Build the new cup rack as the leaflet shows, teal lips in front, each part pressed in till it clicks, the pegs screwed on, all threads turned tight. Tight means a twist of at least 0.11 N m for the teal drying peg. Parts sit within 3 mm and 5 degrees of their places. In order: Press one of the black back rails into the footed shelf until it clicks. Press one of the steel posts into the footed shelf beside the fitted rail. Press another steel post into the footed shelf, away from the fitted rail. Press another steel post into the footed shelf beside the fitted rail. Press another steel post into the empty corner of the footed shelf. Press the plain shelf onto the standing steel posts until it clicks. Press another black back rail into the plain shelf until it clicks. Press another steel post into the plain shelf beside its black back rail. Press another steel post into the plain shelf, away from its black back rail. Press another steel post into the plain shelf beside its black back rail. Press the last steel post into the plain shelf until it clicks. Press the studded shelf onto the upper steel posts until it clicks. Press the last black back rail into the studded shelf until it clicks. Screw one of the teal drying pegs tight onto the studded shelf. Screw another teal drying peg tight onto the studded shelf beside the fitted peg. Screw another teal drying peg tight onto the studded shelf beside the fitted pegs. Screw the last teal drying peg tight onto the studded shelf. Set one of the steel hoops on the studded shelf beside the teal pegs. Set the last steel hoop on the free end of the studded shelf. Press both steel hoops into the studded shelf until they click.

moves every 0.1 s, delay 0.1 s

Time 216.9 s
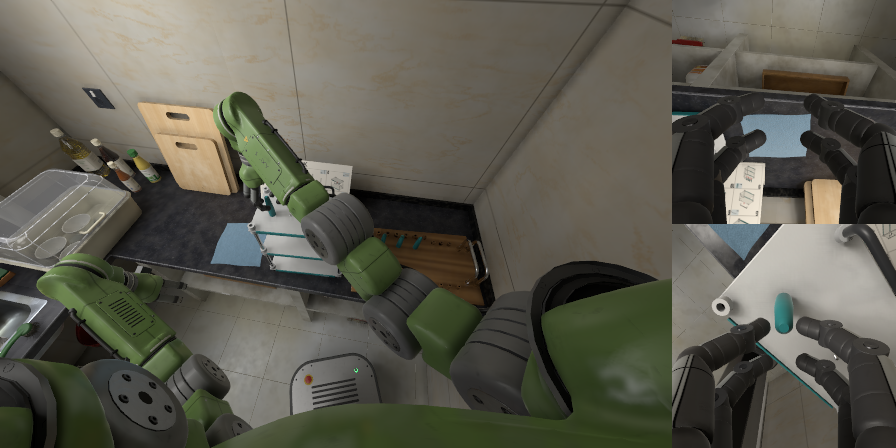C555 R460623362500600500568500573021t518482647i518518646m482518647r482482647e509578304 L387662307502597522401500512032t518524646i518476647m482476646r482524646e443624247

R504503502500475500500e500501503
hold
R501499498500499500500
R501499498
Rt500503500i500498500m500497500r500503500
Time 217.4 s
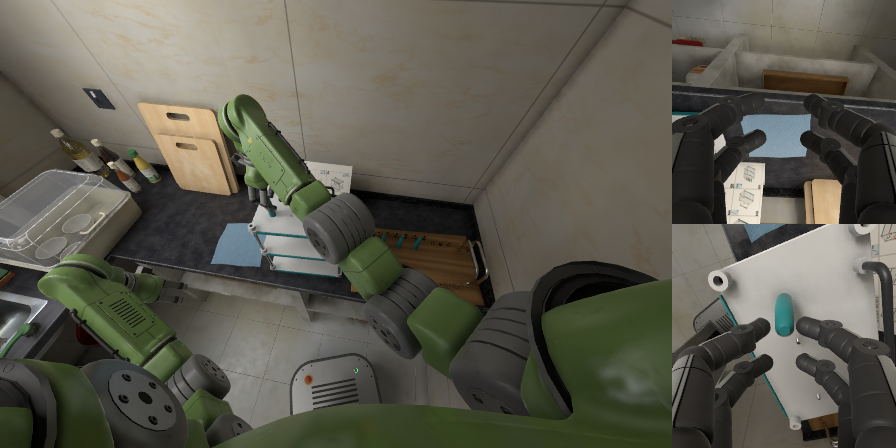C555 R461625363500600500543500590021t518482647i518518646m482518647r482482647e509578305 L387662307502597522401500512032t518524646i518476647m482476646r482524646e443624247

Rt500505500i500495500m500495500r500505500
R502499499500501501500t500505500m500495500r500505500
R502499499500502501500t500505500i500495500m500495500r500505500
R501499498500502500500t500502499i500496498m500496498r500504498
R501499498500503500500t500506497i500490496m500491496r500509496
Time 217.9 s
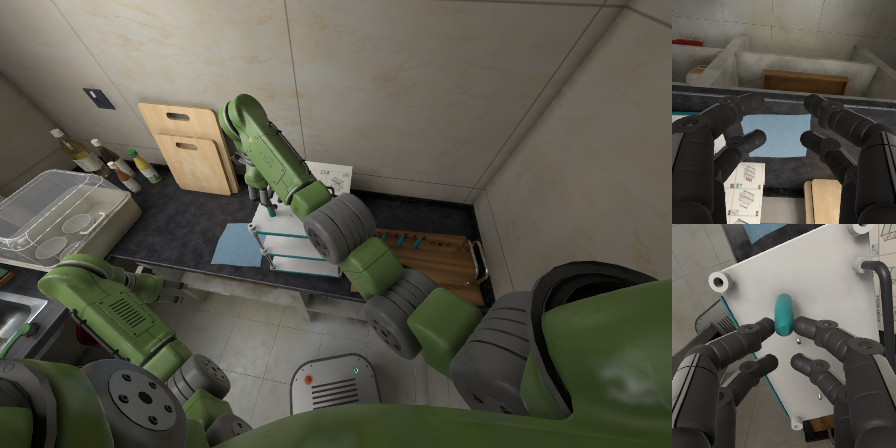C555 R461625363500600500545500589013t518486647i518515647m482513647r482487647e509578305 L387662307502597522401500512032t518524646i518476647m482476646r482524646e443624247

R501500498500506500500t500509495i500486493m500488494r500511494
R500499496500518500500i500486494
R498499494500533500500t500510496i500485494m500492497r500508497
R496499494500546500500
R494499494501554500500t501511496i500484494m500491497r500509497
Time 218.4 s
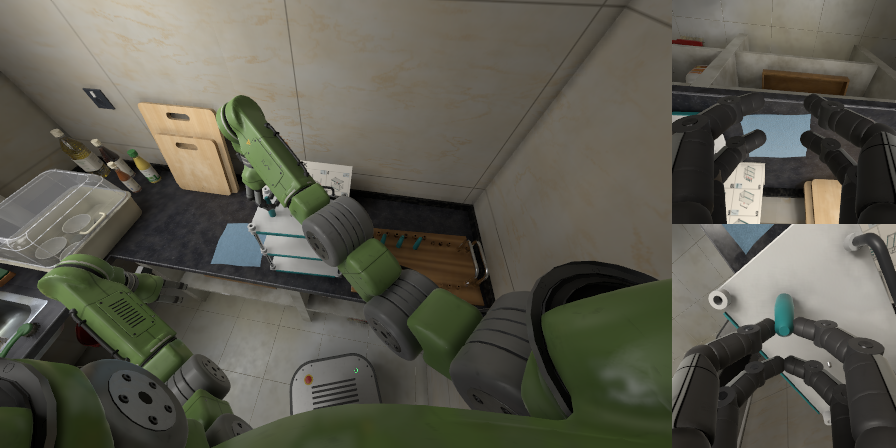C555 R460625362500600500572500569011t518487646i518514646m482506643r482494643e509580304 L387662307502597522401500512032t518524646i518476647m482476646r482524646e443623247

R493499496501557500500t501512495i500482493m500490495r500511495
R493499498500558500500t501513494i500481491m500488494r500512494
R493499500500559500500e492502505
R494499502500559500500e492500505 Le500498500
R495499504500558500500i500481492e493497505
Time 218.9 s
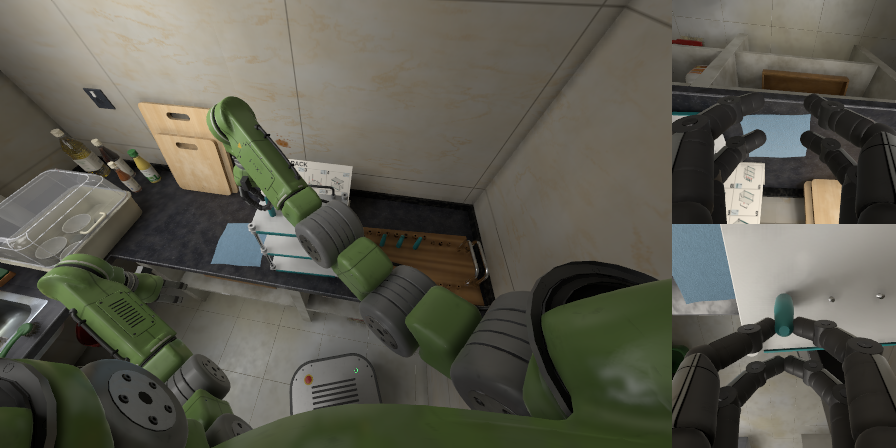C555 R455625361500600500596500473010t518488646i518514646m482506644r482494643e505584306 L387662307502597523401500512032t518524646i518476647m482476646r482524646e443623247

R496499505501558500500
R497499506501559500500
R499499507500559500500
R501499508500558500500
R503499508500558500500
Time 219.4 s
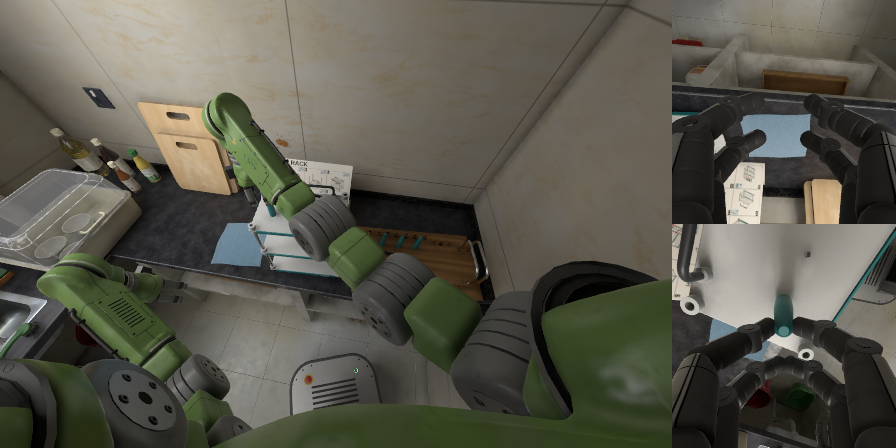C555 R452624364500600499525499403010t518487646i518513646m482506644r482494643e502584309 L387662307502597522401500512032t518524646i518476647m482476646r482524646e444623247

R506499508501559500500
R507499507501559500500
R509499506500559500500
R511499504500558500500
R512499502500558500500
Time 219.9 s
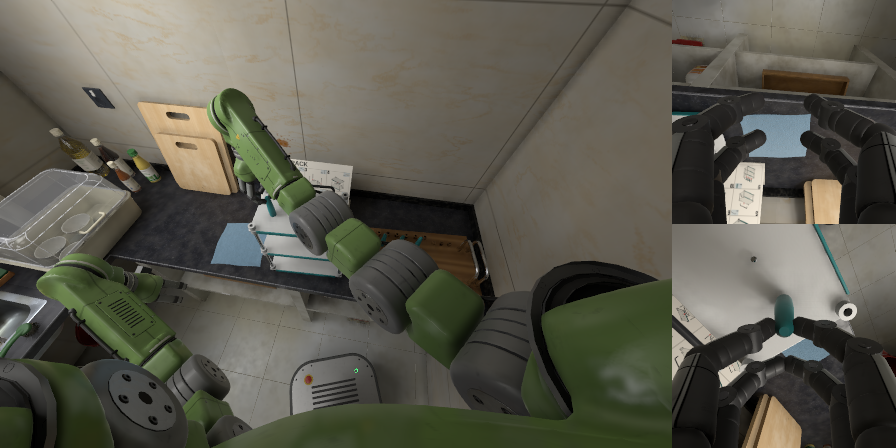C555 R454624368500600500429500430010t518488646i518514646m482506644r482494643e502585312 L387662307502597522401500512032t518524646i518476647m482476646r482524646e444623247

R512499501500559500500
R512499499500559500500
R512499496500558500500
R512499494500558500500
R511499493500558500500
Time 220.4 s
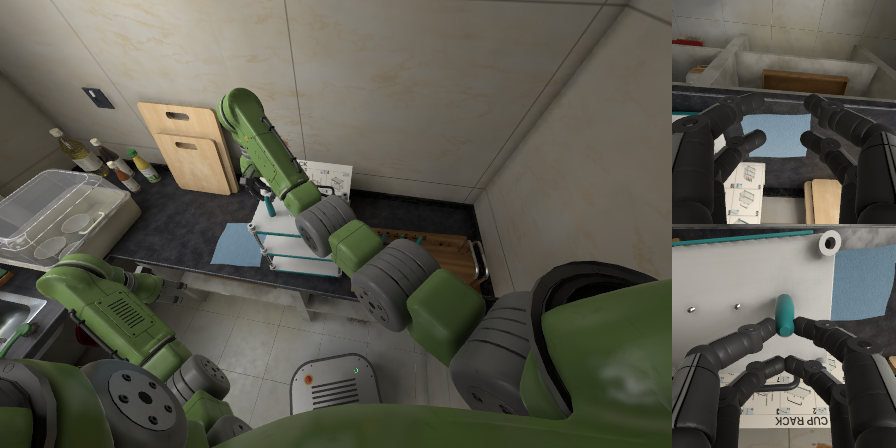C555 R458624369500600500404500527010t518488646i518514646m482506644r482494643e504588313 L387662307502597522401500512032t518524646i518476647m482476646r482524646e444623247

R509499492500558500500
R508499490499558500500
R506499489499558500500
R504499489500557500500
R502499490500551500500
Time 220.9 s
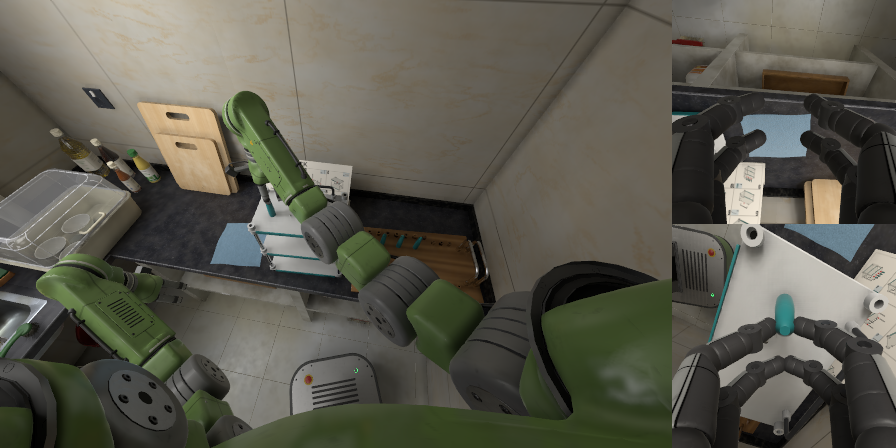C555 R461624366500600500475500597010t519488646i518514646m482506644r482494643e506590310 L387662307502597522401500512032t518524646i518476647m482476646r482524646e443623247

R501499491500542500500
R501499494500525500500
R501499497500510500500
hold
Rt500508497i501486494m500494497r500506497
